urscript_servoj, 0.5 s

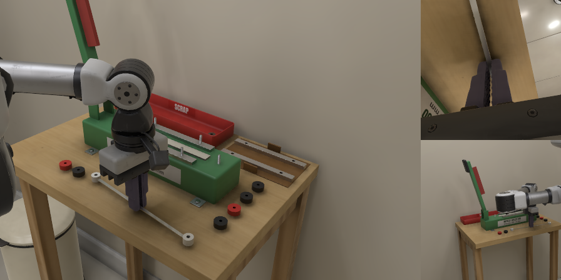R joints -74 88 95 138 96 88 41, 562 26 21, 1 0 -100, -96 27 -1, 5. Torso joints 596. Base. Camera 76 -327 487, 79 36 -49, 43 -90 5
servoj([-1.2908, 1.5310, 1.6616, 2.4123, 1.6705, 1.5346, 0.7174])
rq_move(244)
set_torso([0.596])
set_base([0.000, 0.000, 0.0000])

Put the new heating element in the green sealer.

servoj([-1.2755, 1.6236, 1.4087, 2.3741, 1.4242, 1.6387, 0.7083])
rq_move(255)
set_torso([0.598])
set_base([0.000, 0.000, 0.0001])
